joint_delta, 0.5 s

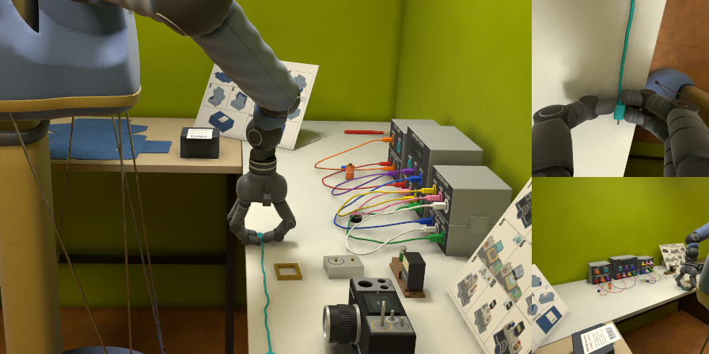R joints 96 78 -134 131 -53 -20 -38, 416 -423 3, 2 11 -99, -99 13 0, 7, tips 0 -17 158, 15 8 159, -15 15 160. Torso joints 798. Base. Camera 90 -1874 640, 21 93 -31, 98 -22 3

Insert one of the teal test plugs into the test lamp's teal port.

R464470614551420507663493t500512494i500491497m500490496 T501 B500500501
